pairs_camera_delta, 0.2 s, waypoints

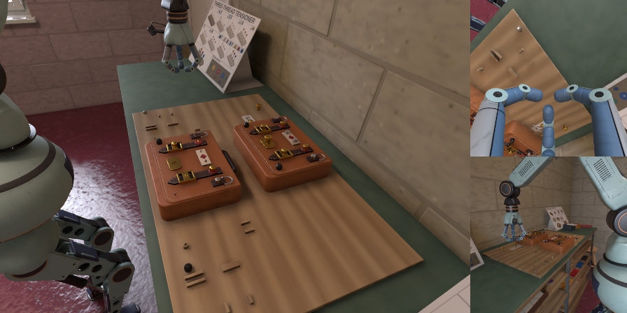R -173 -280 901, -4 78 63, 71 -43 56, 21, tips 0 -19 133, 16 9 132, -16 9 133. Base. Camera 503, 3 -78 -63

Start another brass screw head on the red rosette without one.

position x=+40 y=+24 z=-1 rotation rx=+0.6 ry=-7.5 rz=-6.6 grip=+1 thumb thumb_x=+0 thumb_y=+0 thumb_z=+0 index index_x=+0 index_y=+0 index_z=+0 middle middle_x=-1 middle_y=+0 middle_z=+0 | base forward=+0 left=+0 turn_left=+0.0
